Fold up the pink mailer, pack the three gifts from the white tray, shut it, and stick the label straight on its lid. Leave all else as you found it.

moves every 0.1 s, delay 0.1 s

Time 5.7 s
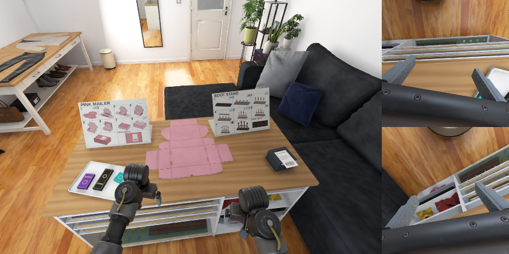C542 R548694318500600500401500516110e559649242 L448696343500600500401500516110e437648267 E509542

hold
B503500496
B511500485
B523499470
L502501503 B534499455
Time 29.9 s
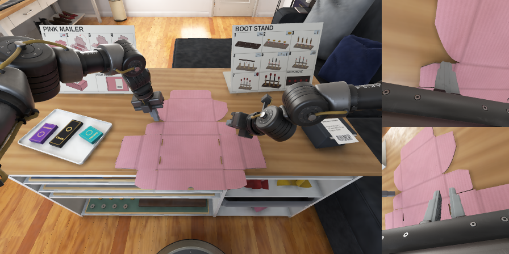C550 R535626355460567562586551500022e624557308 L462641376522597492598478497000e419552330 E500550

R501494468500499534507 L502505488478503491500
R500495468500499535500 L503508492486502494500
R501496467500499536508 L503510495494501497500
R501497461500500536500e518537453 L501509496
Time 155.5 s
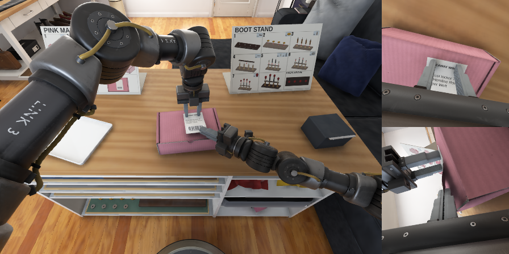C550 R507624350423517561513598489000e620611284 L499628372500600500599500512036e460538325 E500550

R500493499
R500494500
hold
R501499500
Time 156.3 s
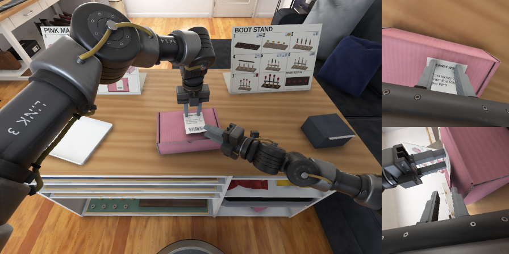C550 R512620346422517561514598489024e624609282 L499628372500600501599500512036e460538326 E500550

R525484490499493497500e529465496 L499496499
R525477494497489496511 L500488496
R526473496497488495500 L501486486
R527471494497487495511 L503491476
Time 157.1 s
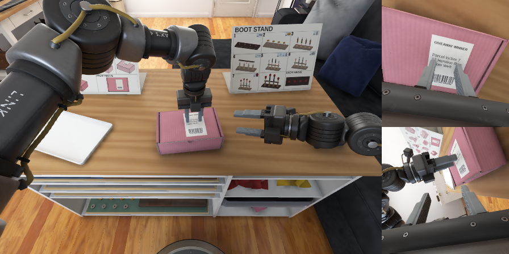C550 R533602340412530536528595489059e644578277 L501626361500600500599500512036e454533326 E500550

R500499500500499500500 L500501499
R499500500 L500487496
L502485486
L503492476
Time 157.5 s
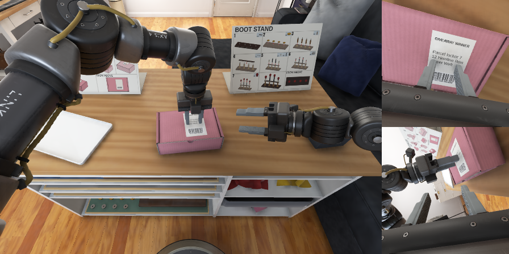C550 R533601340411531534529595489059e645576277 L501625359500600500599500512036e453533326 E500550

L503502474e494494500
L502508480e497500501
L501514489
L500517496
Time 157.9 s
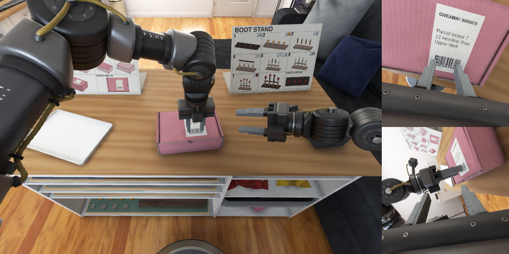C550 R533602340411531534529595489059e645576277 L502626350500600500599500512036e451531326 E500550

L500511499
L500506499
hold
hold
hold
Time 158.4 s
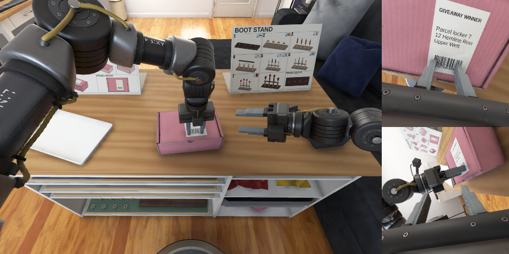C550 R533602340411531534529595489059e645576277 L502629350500600501599500512036e451533327 E500550

hold
R500500502
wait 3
L500495499
L498483499499500500506
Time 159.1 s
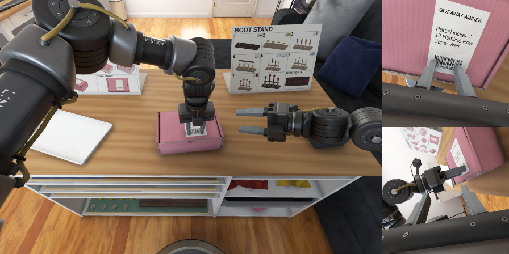C550 R533602340411531534529595489059e645576277 L502629350500600501599500512036e451533327 E500550

L490473496
L480470491500500500512
L470473487
L463477485499500500509
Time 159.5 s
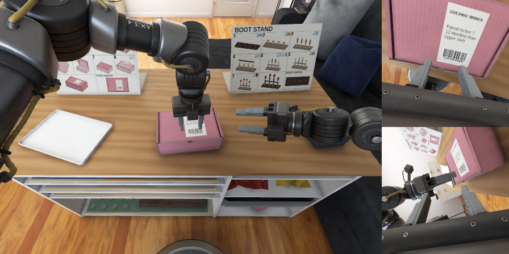C550 R533602340411531534529595489059e644576277 L496618348500600501599500512052e445526326 E500550

L460479484e458479494
L460479483500500500510
L460479482
L460479482499500500509
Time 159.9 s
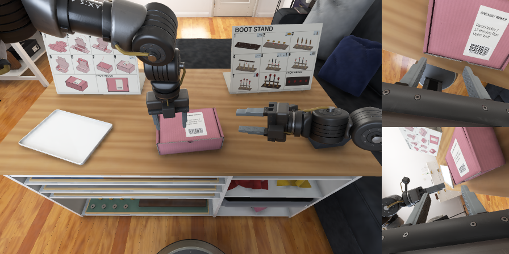C550 R533602340411531534529595489059e645576277 L480609341500600501599500512071e428518324 E500550

L459479483
L462481484
L476487490
L491495495
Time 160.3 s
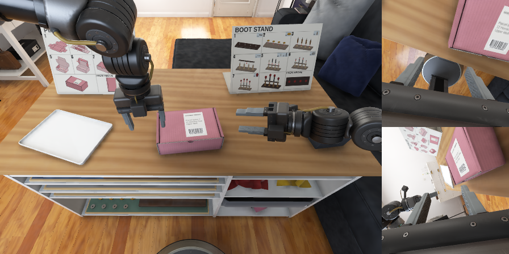C550 R534602340411531534529595489059e645576277 L465601334500600500599499512080e410512318 E500550

L499500499500500501500
hold
hold
hold
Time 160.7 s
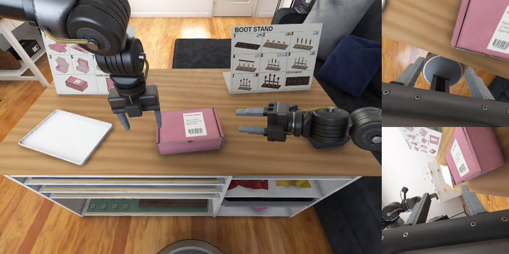C550 R533602340411531534529595489059e645576277 L463601333500600500599500512080e408511317 E500550

L500500500
hold
hold
hold
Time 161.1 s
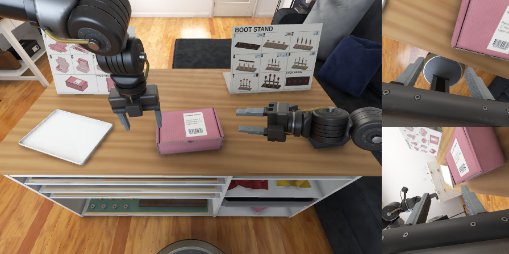C550 R533602340411531534529595489059e645576277 L464601334500600500599500512080e408511317 E500550

hold
hold
hold
hold
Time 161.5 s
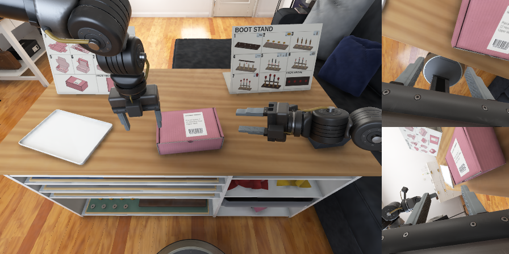C550 R533602340411531534529595489059e645576277 L464601334500600500599500512080e408511317 E500550

hold
hold
hold
hold
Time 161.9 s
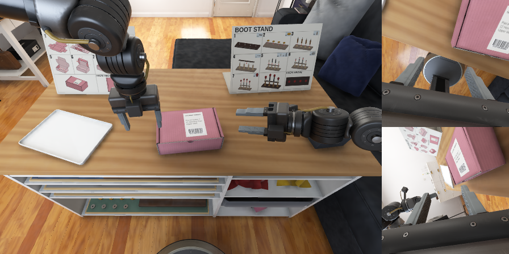C550 R533602340411531534529595489059e645576277 L464601334500600500599500512080e408511317 E500550

done
